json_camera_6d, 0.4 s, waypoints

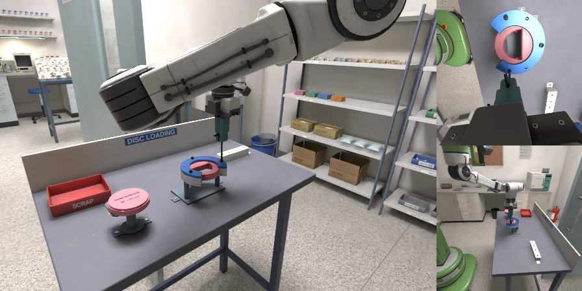R 11 -26 767, -1 93 36, -73 -26 63, 4. Base. Camera 441, 2 -93 -36
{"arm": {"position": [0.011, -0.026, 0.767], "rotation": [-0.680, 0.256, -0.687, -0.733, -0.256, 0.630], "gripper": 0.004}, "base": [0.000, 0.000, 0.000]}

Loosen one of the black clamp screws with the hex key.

{"arm": {"position": [0.003, -0.045, 0.763], "rotation": [-0.828, 0.192, -0.526, -0.560, -0.312, 0.768], "gripper": 0.000}, "base": [0.000, 0.000, 0.000]}
